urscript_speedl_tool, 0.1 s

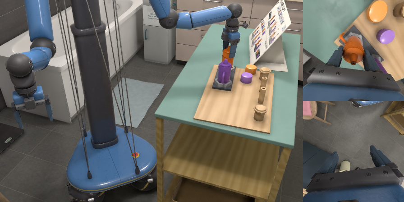R -431 705 888, 0 100 0, 93 0 37, 94. L 387 765 1502, -1 100 0, 31 0 -95, 59. Base. Camera 886, -1 58 82, 100 2 0

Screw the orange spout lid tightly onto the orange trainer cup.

speedl(in_tool([0.000, 0.000, 0.000, 0.00, 0.00, 0.00]), a=5) # right
rq_move(0) # right
speedl(in_tool([0.000, 0.000, 0.000, 0.00, 0.00, 0.00]), a=5) # left
rq_move(54) # left
set_base([0.000, 0.000, 0.00])
